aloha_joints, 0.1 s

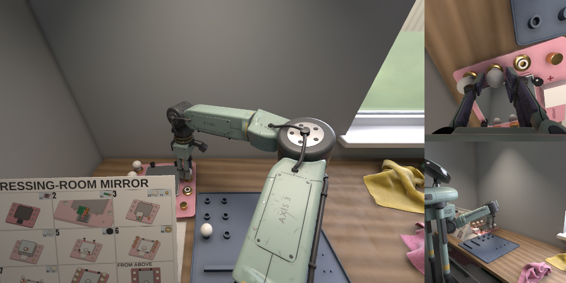R joints 38 111 -96 96 -69 82 160, 744 99 68, 0 1 -100, -97 25 0, 42. Torso joints 601. Base. Camera 244 0 549, 83 0 -56, 0 -100 0
[0.664, 1.944, -1.668, 1.675, -1.207, 1.436, 2.791, 0.35, 0.601, 0.000, 0.000, 0.000]

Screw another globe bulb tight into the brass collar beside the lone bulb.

[0.665, 1.928, -1.654, 1.674, -1.221, 1.450, 2.630, 0.35, 0.601, 0.000, 0.000, 0.000]
